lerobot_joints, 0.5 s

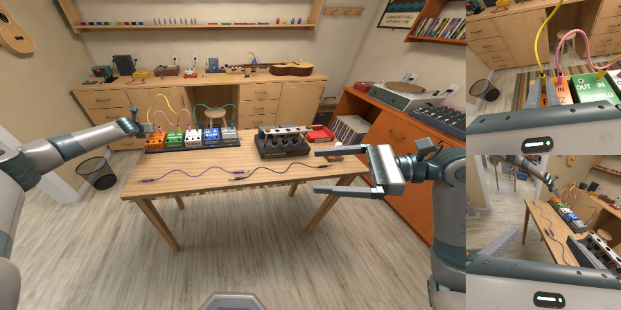R joints 16 43 20 133 -77 87 -28, 459 -250 240, 35 84 -42, 94 -32 13, 128. L joints 79 50 -92 72 40 -37 59, 891 489 94, 81 14 -57, 16 -99 -1, 13. Torso joints 669. Camera 135 0 582, 75 2 -66, 2 -100 0
{"right_j1.pos": 15.6, "right_j2.pos": 42.7, "right_j3.pos": 19.7, "right_j4.pos": 133.0, "right_j5.pos": -77.0, "right_j6.pos": 86.8, "right_j7.pos": -28.4, "right_grip.pos": 100, "left_j1.pos": 79.4, "left_j2.pos": 50.4, "left_j3.pos": -91.5, "left_j4.pos": 72.2, "left_j5.pos": 40.1, "left_j6.pos": -37.1, "left_j7.pos": 58.9, "left_grip.pos": 10, "t1.pos": 668.9}

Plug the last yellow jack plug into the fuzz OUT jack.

{"right_j1.pos": 16.0, "right_j2.pos": 42.8, "right_j3.pos": 19.5, "right_j4.pos": 133.0, "right_j5.pos": -76.9, "right_j6.pos": 86.8, "right_j7.pos": -28.1, "right_grip.pos": 100, "left_j1.pos": 80.5, "left_j2.pos": 50.1, "left_j3.pos": -93.7, "left_j4.pos": 71.7, "left_j5.pos": 43.5, "left_j6.pos": -37.3, "left_j7.pos": 57.3, "left_grip.pos": 0, "t1.pos": 666.8}
